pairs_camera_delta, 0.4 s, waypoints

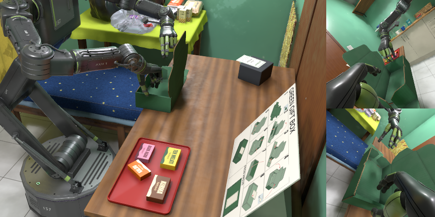R -49 -77 1380, 17 82 54, 48 -55 68, 43, tips 15 18 124, 24 76 125, 6 76 125, -10 40 65, -22 40 58. L 6 -240 1580, 0 100 5, -3 -5 100, 96, tips 15 12 123, 24 -106 124, 6 -107 126, -10 -40 67, -21 -39 60. Base. Camera 1615, 2 -82 -57

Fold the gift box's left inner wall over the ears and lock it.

R: position x=+10 y=-46 z=+51 rotation rx=-1.9 ry=+15.7 rz=+15.9 grip=+12 thumb thumb_x=+0 thumb_y=-7 thumb_z=+0 index index_x=+0 index_y=+6 index_z=+0 middle middle_x=+0 middle_y=+6 middle_z=+0 ring ring_x=+0 ring_y=+0 ring_z=+0 little little_x=+1 little_y=-1 little_z=+1 | L: position x=+0 y=-1 z=+0 thumb thumb_x=+0 thumb_y=+0 thumb_z=+0 index index_x=+0 index_y=+0 index_z=+0 middle middle_x=+0 middle_y=+0 middle_z=+0 ring ring_x=+0 ring_y=-1 ring_z=+0 little little_x=+0 little_y=+0 little_z=+0 | base forward=+0 left=+0 turn_left=+0.0
